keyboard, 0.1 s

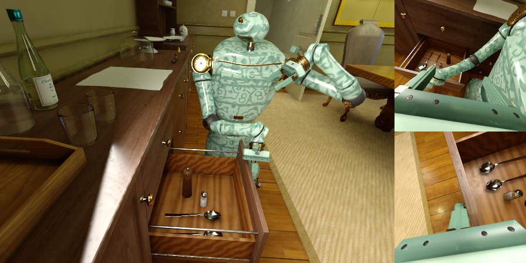R 284 623 708, -6 86 -51, -99 0 12, 0. L 348 248 900, -77 64 -2, -2 1 100, 110. Camera 833, 2 49 87, 100 -4 0

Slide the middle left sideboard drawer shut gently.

R> a12 k1 e2 L> a2 r1 s1
